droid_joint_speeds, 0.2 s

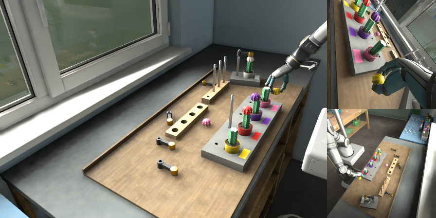R joints 74 28 24 117 40 43 -118, 360 -215 74, 0 0 -100, 83 56 0, 27, tips 13 20 104, 20 59 105, 5 60 106. Torso joints 536. Base. Camera 149 877 615, 51 -69 -52, -82 -57 -5

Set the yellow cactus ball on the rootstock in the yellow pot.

[-0.16, -0.53, 0.17, 0.00, -0.10, 0.49, 0.26, 0.86, 0.000, 0.008, -0.004, 0.000, 0.000, 0.000, 0.000, 0.000, 0.000, 0.000, 0.000, 0.000, 0.00]
